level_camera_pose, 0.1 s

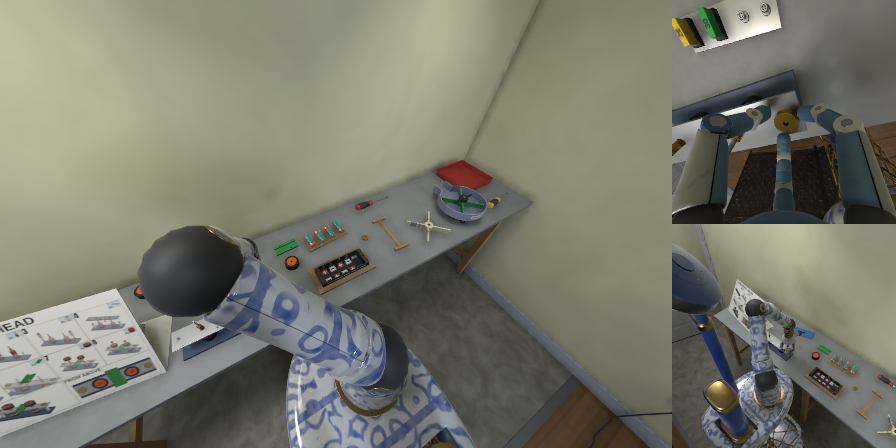R -253 711 316, -7 100 -4, 93 6 -36, 35, tips 0 -25 146, 22 13 147, -22 12 146. Base. Camera 804, 0 74 67, 100 0 0
R437678329493600496593506464035t500500500i500500500m500500500 B500500500

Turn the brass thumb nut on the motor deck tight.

R437677329493600496599508511035m500499500
